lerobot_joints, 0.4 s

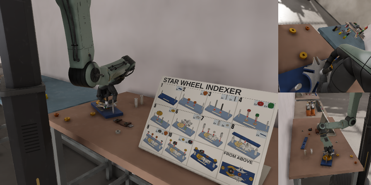R joints -35 -2 97 38 -95 -87, 294 299 49, 0 1 -100, -58 81 1, 9, tips 22 35 129, 25 71 131, 8 55 76, -13 51 67. Torso joints 825. Base. Camera -132 -821 442, 48 84 -27, 87 -50 -1
{"j1.pos": -34.5, "j2.pos": -1.9, "j3.pos": 97.5, "j4.pos": 37.6, "j5.pos": -95.0, "j6.pos": -87.3, "grip.pos": 8, "thumb_x.pos": 22.4, "thumb_y.pos": 34.9, "thumb_z.pos": 129.5, "index_x.pos": 24.9, "index_y.pos": 71.4, "index_z.pos": 131.3, "middle_x.pos": 8.3, "middle_y.pos": 54.6, "middle_z.pos": 75.7, "ring_x.pos": -13.4, "ring_y.pos": 51.5, "ring_z.pos": 67.0, "t1.pos": 825.3, "forward.pos": 0.0, "left.pos": 0.0, "turn_left.pos": 0.0}

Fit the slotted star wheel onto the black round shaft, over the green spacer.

{"j1.pos": -34.5, "j2.pos": -2.0, "j3.pos": 97.3, "j4.pos": 37.4, "j5.pos": -94.7, "j6.pos": -87.6, "grip.pos": 0, "thumb_x.pos": 22.8, "thumb_y.pos": 39.0, "thumb_z.pos": 126.4, "index_x.pos": 26.9, "index_y.pos": 58.2, "index_z.pos": 123.7, "middle_x.pos": 8.3, "middle_y.pos": 54.7, "middle_z.pos": 75.7, "ring_x.pos": -13.3, "ring_y.pos": 50.7, "ring_z.pos": 67.6, "t1.pos": 825.2, "forward.pos": -0.1, "left.pos": 0.0, "turn_left.pos": 0.0}
